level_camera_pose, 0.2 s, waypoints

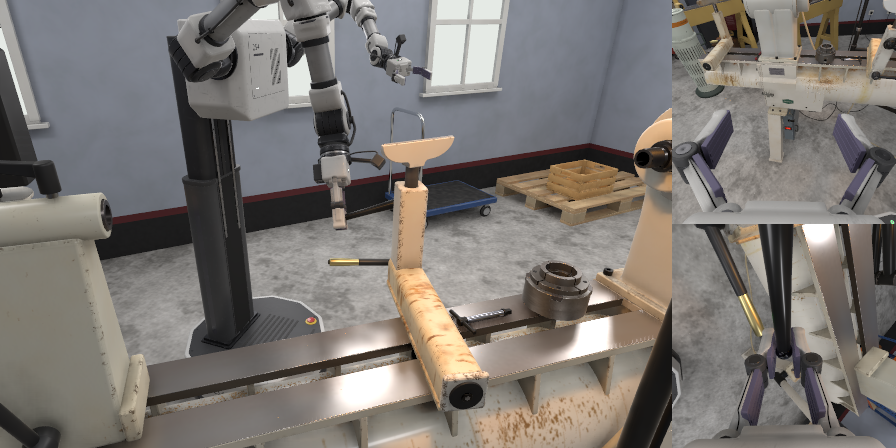R 5 368 821, 7 84 -54, -15 -53 -84, 14. L 266 152 1474, 47 26 -84, -88 11 -46, 96. Camera 1382, 0 41 91, 100 1 0
R501592455507584446485447416014 L566538618547526416412511454096

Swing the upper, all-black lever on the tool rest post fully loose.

R500586455507582444496444417000 L567538618547526416412511454096
